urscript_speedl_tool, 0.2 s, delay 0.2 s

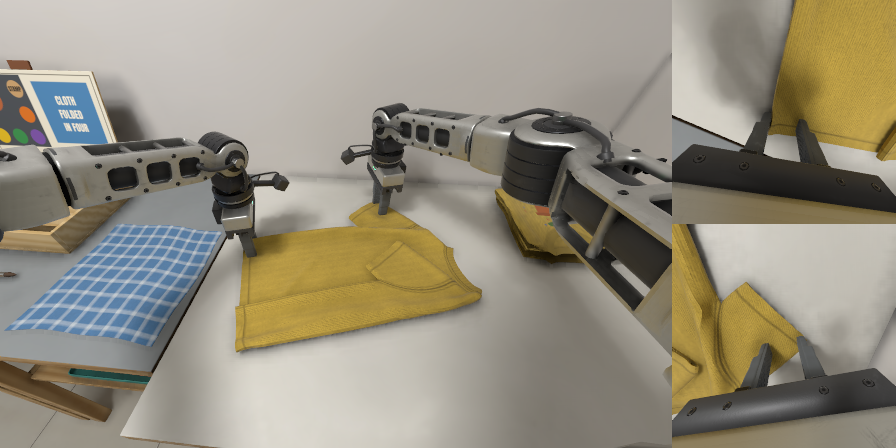R 110 415 520, 0 100 0, -21 0 98, 36. L -181 415 385, 0 100 0, 21 0 -98, 36. Base. Head -12 43. Camera 1229, 0 68 73, 100 0 0

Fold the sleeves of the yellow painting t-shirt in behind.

speedl(in_tool([-0.004, 0.000, 0.000, 0.03, 0.01, 0.00]), a=5) # right
rq_move(185) # right
speedl(in_tool([0.001, 0.001, -0.003, 0.00, -0.04, 0.00]), a=5) # left
rq_move(186) # left
set_base([0.000, 0.000, 0.00])
set_head([0.00, 0.00])
